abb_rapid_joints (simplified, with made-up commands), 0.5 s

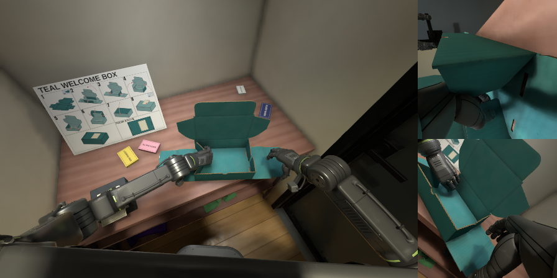R joints -7 46 -15 124 35 -56 10, 416 -222 936, 8 4 -100, 90 43 9, 70, tips 12 -2 105, 18 80 106, 3 81 105, -10 81 102, -23 81 90. L joints 21 28 -59 93 9 -29 -39, 506 45 848, 76 12 -63, -7 99 11, 1, tips 13 -36 102, 17 -53 106, 4 -47 104, -10 -43 102, -23 -46 92. Torso joints 844. Base. Head 3 54. Camera 119 0 1505, 58 3 -81, 5 -100 0
T_ROB_R: MoveAbsJ [-7.4,46.2,-14.7,124.4,35.0,-56.2,9.8], v10, fine, tool0;
T_ROB_R: g_MoveTo 70.3;
T_ROB_R: Set_thumb [12.3,-2.2,104.7];
T_ROB_R: Set_index [17.7,80.4,105.6];
T_ROB_R: Set_middle [3.3,80.9,105.4];
T_ROB_R: Set_ring [-10.5,80.7,101.9];
T_ROB_R: Set_little [-23.2,80.7,89.5];
T_ROB_L: MoveAbsJ [21.4,28.4,-58.9,92.7,8.8,-29.1,-38.8], v10, fine, tool0;
T_ROB_L: g_MoveTo 1.3;
T_ROB_L: Set_thumb [12.7,-36.1,102.4];
T_ROB_L: Set_index [16.9,-53.4,106.1];
T_ROB_L: Set_middle [3.6,-46.7,104.1];
T_ROB_L: Set_ring [-10.0,-43.2,101.8];
T_ROB_L: Set_little [-22.9,-46.4,92.1];
Set_torso [844.3];
Set_base [0.0,0.0,0.0];
Set_head [2.9,54.4];

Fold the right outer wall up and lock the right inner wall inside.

T_ROB_R: MoveAbsJ [-20.9,50.5,-11.2,116.6,40.3,-28.3,0.2], v150, fine, tool0;
T_ROB_R: g_MoveTo 70.2;
T_ROB_R: Set_thumb [12.4,-2.1,104.7];
T_ROB_R: Set_index [17.7,80.9,105.2];
T_ROB_R: Set_middle [3.3,81.6,105.2];
T_ROB_R: Set_ring [-10.4,80.9,101.9];
T_ROB_R: Set_little [-23.3,81.7,89.0];
T_ROB_L: MoveAbsJ [19.8,27.6,-57.4,90.6,4.6,-25.9,-39.0], v20, fine, tool0;
T_ROB_L: g_MoveTo 0.0;
T_ROB_L: Set_thumb [14.0,-41.2,100.4];
T_ROB_L: Set_index [16.9,-43.4,103.1];
T_ROB_L: Set_middle [3.5,-46.7,103.3];
T_ROB_L: Set_ring [-10.0,-43.8,101.8];
T_ROB_L: Set_little [-22.8,-47.1,92.1];
Set_torso [843.5];
Set_base [0.2,0.1,0.0];
